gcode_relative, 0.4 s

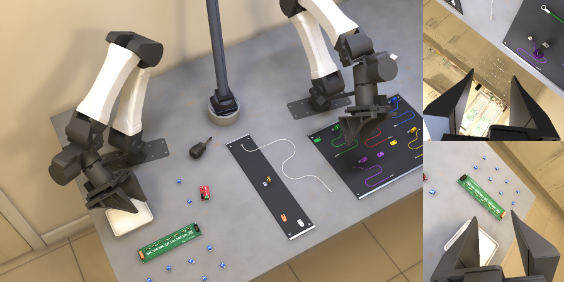R 285 -322 121, 70 33 -63, 70 -46 54, 56. L 291 270 124, 78 -18 -60, -16 87 -47, 63. Camera 849 -293 1136, -55 16 -82, 31 95 -2

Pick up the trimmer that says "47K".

T1 G91 G1 X-16.6 Y20.1 Z-8.3 A-11.4 B1.2 C11.7 S47.2
T2 G91 G1 X5.7 Y-45.8 Z-0.2 A8.7 B-1.8 C-4.3 S57.0
